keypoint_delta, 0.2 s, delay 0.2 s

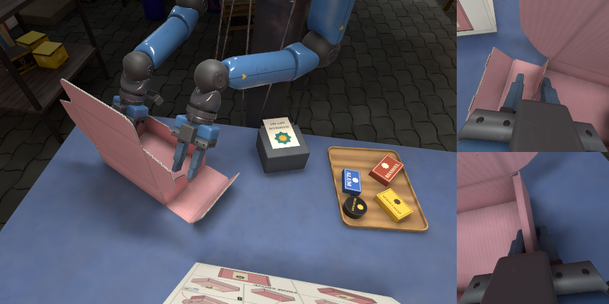R -300 611 542, -30 85 -42, -80 1 60, 26. L -95 533 381, -29 79 -55, -88 1 48, 32. Base. Camera 638, 1 77 63, 100 -2 0

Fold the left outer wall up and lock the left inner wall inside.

R501510500496498499497498500 L569480424507534571535533540 B500500500
